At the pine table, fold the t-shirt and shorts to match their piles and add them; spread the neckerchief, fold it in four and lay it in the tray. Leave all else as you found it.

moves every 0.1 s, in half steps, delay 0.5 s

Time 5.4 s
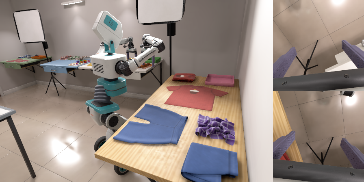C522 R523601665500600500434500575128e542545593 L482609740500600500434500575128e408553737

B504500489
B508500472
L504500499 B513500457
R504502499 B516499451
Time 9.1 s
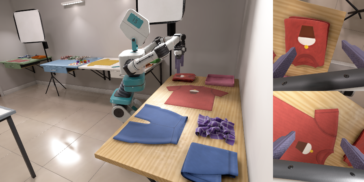C522 R578601598500600500512500599128e538545536 L607609679500600500512500599128e555553733

B509500473
B515499457
R501502496 L501500496 B520499445
L501500496 B522499438
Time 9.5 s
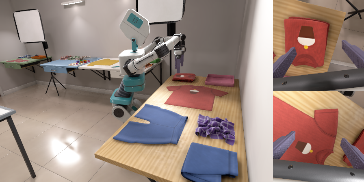C522 R578600599500600500512500599128e538545536 L607609679500600500512500599128e556553733

B523499434
B523499435
B521499440
B517499451
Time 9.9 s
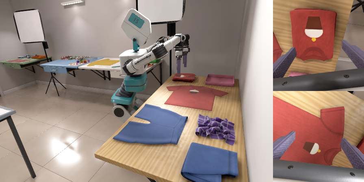C522 R579600585500600500524500597128e531545528 L617609662500600500524500597128e573553721

B512499464
R500498502 L500500502 B507499480
hold
L501500504
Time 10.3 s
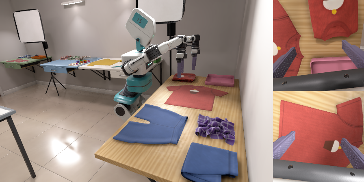C522 R577601563500600500542500591128e519545517 L629609631500600500543500590128e598553698

hold
R500500500
hold
hold
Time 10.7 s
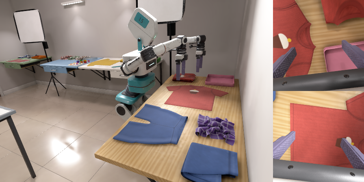C522 R575601555500600500549500587128e514545513 L632609619500600501549500587128e605553688

R497508495500508500496 L494506499500492500496
R494516490500516500490 L490512500500484500490
R491522484500524500500 L484518498500476500500
R488526481500530500483 L482522498500470500484
R488528481500530500500 L480522497500468500500
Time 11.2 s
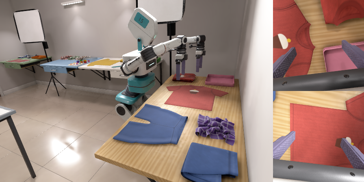C522 R575600556500600500549500587128e514545514 L632609620500600500549500587128e605553689

R488528481500530500494 L480522497500468500494
R488528481500532500500 L480520497500468500500
R488528481500532500494 L482520498500468502494
R490526481500532500500 L482520498500468502500
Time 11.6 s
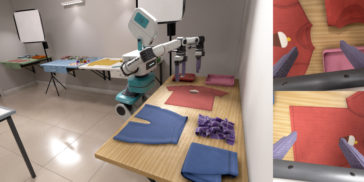C522 R574604553500600500561500579111e511547511 L629612619500600500536500593111e605554690

R490526481500532500494e484502490 L482522498500468500494
R488526483500530500500 L480522497500468500500
R490524483500530500495 L482520498500468500494e497496503
R490526483500530500500 L482520498500468500500
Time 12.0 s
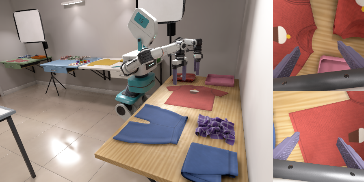C522 R571611549500600500578500562099e508549507 L625617619500600500511500599099e605555691

R490526481500532500494 L482518498500468500494
R490524481500532500500 L482518498500468500500
R490526483500530500494 L482520498500468500494
R490526483500530500500 L482522498500468500500
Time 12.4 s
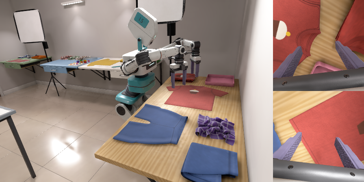C522 R568616545500600500591500542088e504550505 L621621618500600500486500599087e605555692

R490526481500532500494 L482520498500468502494
R488526481500532500500e487502495 L480520497498468501500
R488526483500530500494 L480520497498468500494
R488526483500530500500 L480522497500468500500
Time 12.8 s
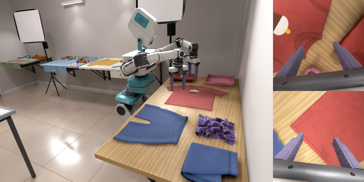C522 R566622541500600500598500518076e501553503 L617626618500600500462500593075e605555692

R490528481500532500493 L482522498500468500494e499496494
R490528481500532500500 L482522498500468500500
R488526481500530500495 L480520497500468500495
R490524483500528500500 L482518498500470500500
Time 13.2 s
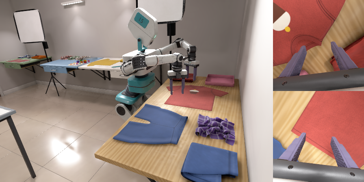C522 R564628537500600500600500494064e497554501 L613630618500600500440500580063e605556692

R491522486500524500500 L484518498500476500500
R493518488500518500500 L488514497500482500500
R494512490500512500500 L492508498500488500500
R497506495500506500500 L496504501500494502500
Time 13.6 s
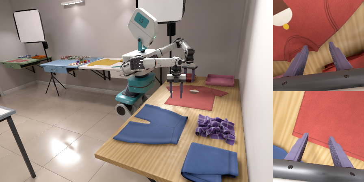C522 R561634533500600500595500470052e494557499 L608635617500600500422500563052e605555691

R500502500500502500497 L498502501500498502497
hold
hold
hold
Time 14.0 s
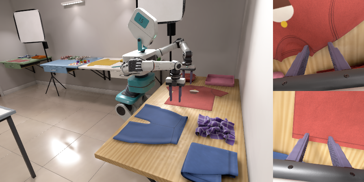C522 R559639530500600500589500455052e492559498 L605639616500600500413500548052e606556690

hold
hold
hold
R500506498 L501506496
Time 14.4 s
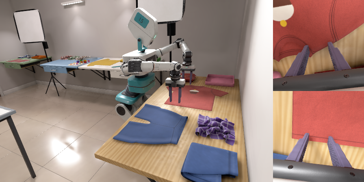C522 R559639529500600500588500453052e492559498 L605639617500600500412500547049e606556690

R503512497 L501514494
R503516495 L501516494
R501514496 L501514494
R500508498 L500508498
L500504500
hold
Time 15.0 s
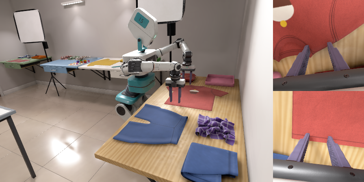C522 R559640529500600500588500453049e492560498 L605640616500600500412500547049e606556689

hold
R500502500
R500504500 L500502500
R500506500 L500504500
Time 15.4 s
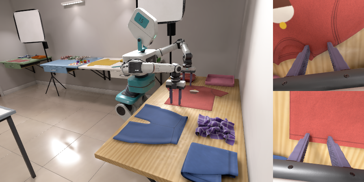C522 R560642528500600500588500453049e492560498 L605642615500600500412500547049e607557688

R500506500
R500508500 L500502500
R500508500 L500504500
R500508500
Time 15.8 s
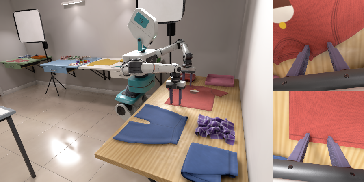C522 R560643528500600500588500453049e492561498 L605643615500600500412500547049e607557688

L500502500
L500502500
hold
hold
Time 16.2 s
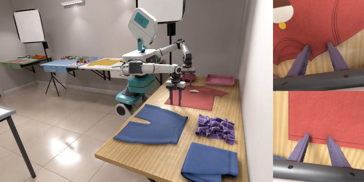C522 R560644528500600500588500453049e493561497 L605643615500600500412500547049e607558688

hold
hold
L500502498
R500506500500500500500 L500504498
hold
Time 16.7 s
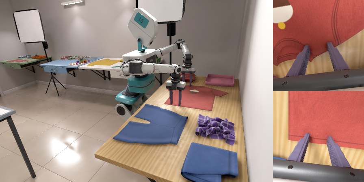C522 R560644528500600500588500453049e493561497 L605644615500600500412500547049e607558688

hold
L500504500
hold
R500508500500500500495 L500504500500500500494
hold
R500506500500500500494
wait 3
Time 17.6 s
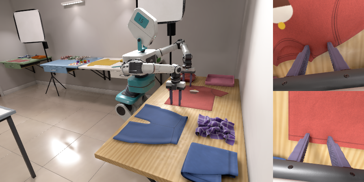C522 R560644528500600500588500453049e493561498 L605644615500600500412500547049e607558688

R500506500500500500494 L500506500500500500494
hold
L500504502
hold
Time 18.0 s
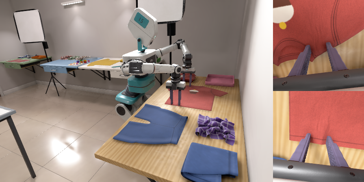C522 R560644529500600500588500453043e493561498 L605644615500600500412500547043e607558688

R500508500
hold
R498506500
hold
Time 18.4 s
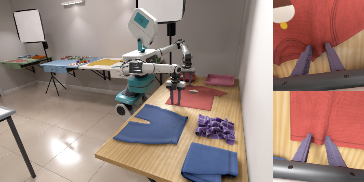C522 R560644529500600499588500453038e493561498 L605644615500600499412501547038e607558688

hold
hold
L500506500
hold
L500504502
R500508500
hold
L500506500
R500506500
hold
hold
hold
hold
hold
R500508500
hold
R500506500
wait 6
R500508500
hold
hold
R500506500
hold
hold
hold
hold
hold
R500508500
hold
hold
R500506500
hold
hold
hold
hold
hold
R500508500
R500508500502500500493 L500506500502500500493
hold
R500506500
R500506500500500500504 L500508502500500502504
hold
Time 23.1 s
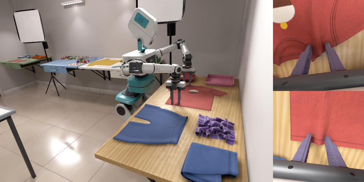C522 R560644529500600499588500453038e493561498 L605644615500600499412501547038e607558688

L500506502
R498508500500500500494 L500508502502500500494
hold
R499506498500500500493
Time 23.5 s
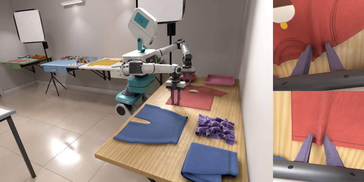C522 R560644529500600500588500453031e493561498 L605644615500600500412500547031e607558688

R498506500502500500504
R500508500
hold
R500506500500500502493 L500506502500500500493
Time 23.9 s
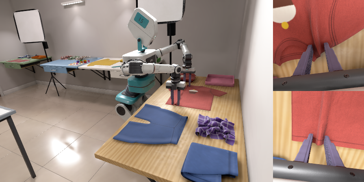C522 R560644529500600500588499453031e493561498 L605644615500600500412500547031e607558688

hold
L500508502
R498508500500500500504
R498506500500500500506
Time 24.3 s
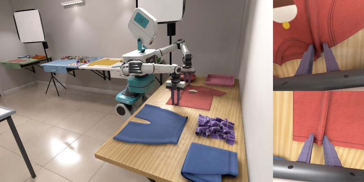C522 R560644529500600500588500453025e493561497 L605644615500600500412500547025e607558688

hold
R500508500500502500494 L500506502501500502494
hold
hold
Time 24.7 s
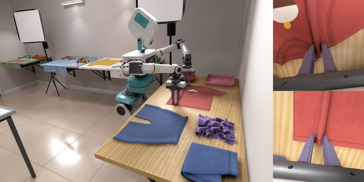C522 R560644529500600500589500454018e493561498 L605644615501600499412501547018e607558688

R499506498
R499506498502500500495 L500508502502500500495
hold
hold
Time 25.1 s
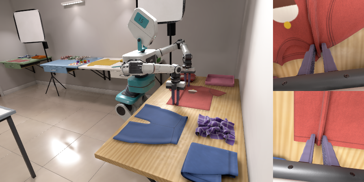C522 R560644529500600499588499453013e493561497 L605644615500600499412500547012e607558688

R498508500500500502500
R498508500500500502495 L498506501
hold
R500506500
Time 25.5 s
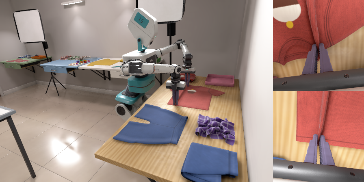C522 R560644529501600500588500453007e493561497 L605644615500600500412500547007e607558688

hold
R500506500500500500500
hold
hold
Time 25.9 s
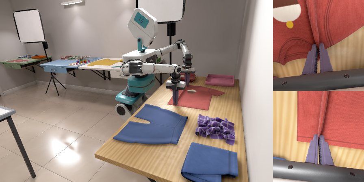C522 R560644529500600500588500453004e493561497 L605644615500600500412500547007e607558688

hold
R498508500
hold
hold
R500506500
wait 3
R498508500
hold
hold
R500506500
hold
hold
R498508500
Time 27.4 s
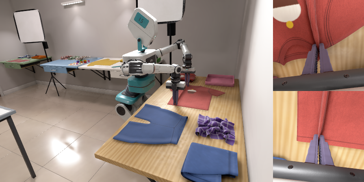C522 R560644529500600500588500453004e493561497 L605644615500600500412500547007e607558688

hold
hold
hold
R500506500
hold
hold
hold
R498508500
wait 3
R500506500
hold
hold
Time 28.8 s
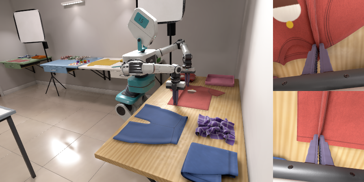C522 R560644529500600500588500453004e493561497 L605644615500600500412500547007e607558688

R498508500
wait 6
R500506500
hold
R500508500
hold
hold
hold
hold
hold
R498506500
hold
hold
R500508500
hold
L500508502500500500495
hold
hold
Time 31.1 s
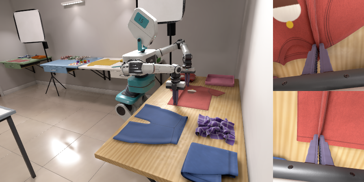C522 R560644529500600500588500453004e493561497 L605644615500600500412500547007e607558688

hold
hold
hold
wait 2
R498494500 L498494501501500502500
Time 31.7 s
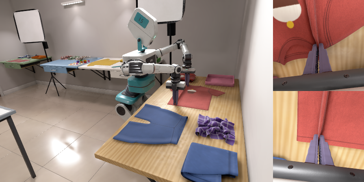C522 R560644529500600500588500453004e493561497 L605644615501600499412501547004e607558688

R496478501 L495478503
R494458501 L493458503
R491444502 L491444504502500500500
R489442504 L491440504
R488442506 L488442506
R488442506 L488442507
R488444507e488474506 L486442507e486472507
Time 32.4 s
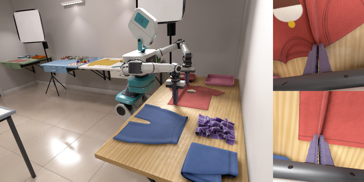C522 R559639529500600500588500453004e491560497 L604639616500600500412500547004e606556689

R486446507e486474507 L486444507e486470507
R484444509 L484444507
R484444509500500500500 L484444509
R482446508 L483446510500498500500
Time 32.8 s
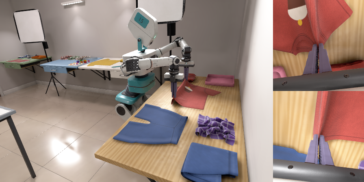C522 R556626530500600500588500453004e488556498 L602626617500600500412500547004e604552692

R481446510499500498500 L481446510500498498500
R479446510 L479446510500500498500
R479446512 L479446510499500498500
R479448512499500498500e484478509 L479446512499500498500e481476512
